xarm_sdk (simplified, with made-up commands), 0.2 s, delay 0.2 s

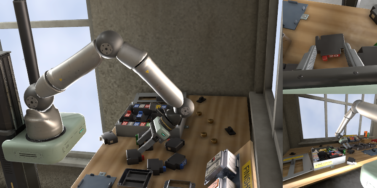R 449 1 58, -73 -25 -64, -33 94 0, 57. Camera 779 -1079 703, -26 90 -36, 97 25 -7
arm.set_servo_cartesian([448.7, 0.8, 58.4, 179.9, -50.3, -160.7])
arm.set_gripper_position(441)

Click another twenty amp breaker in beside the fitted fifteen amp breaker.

arm.set_servo_cartesian([448.9, 0.8, 53.8, 180.1, -50.0, -161.0])
